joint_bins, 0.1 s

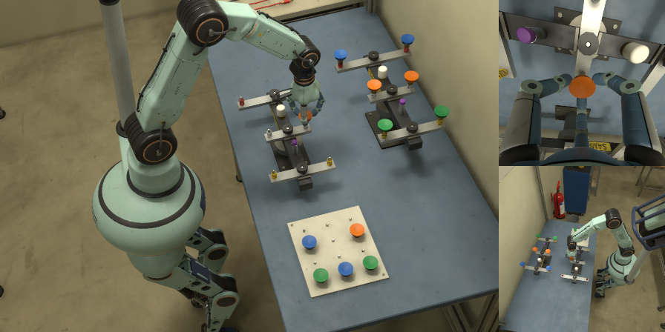R joints -11 19 111 -2 43 -57, 434 88 154, 0 0 -100, 35 94 0, 36, tips 0 -26 146, 24 13 146, -22 12 146. Torso joints 287. Base. Camera 95 -1209 1597, 7 62 -78, 97 -23 -9

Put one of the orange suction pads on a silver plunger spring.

128 128 128 128 128 128 73 128 126 128 130 129 128 126 129 128 128 128 128 128
